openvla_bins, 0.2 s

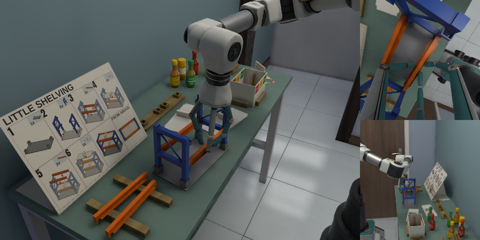R 80 69 901, -6 82 57, 80 38 -46, 27, tips 0 -22 200, 16 11 199, -16 11 199. Base. Camera 636, 0 -84 -55

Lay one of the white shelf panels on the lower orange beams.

128 122 123 128 125 126 45 128 127 128 130 129 129 126 128 129 128 128 128
